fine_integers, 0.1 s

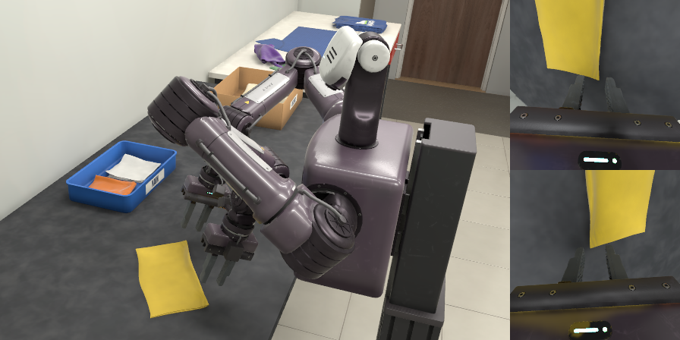R 443 -132 64, 29 21 -93, 76 53 36, 30. L 314 53 65, 30 21 -93, -76 -54 -36, 30. Base. Camera -37 994 845, 25 -86 -45, -95 -30 6
44317,-13167,6377,13540,26026,4927,2998,31407,5286,6504,-24886,12935,-2445,3027,0,0,0

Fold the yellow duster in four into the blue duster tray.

44196,-13221,7868,13683,26327,4254,3130,31343,5252,7915,-25314,13154,-2160,3177,9,-17,2
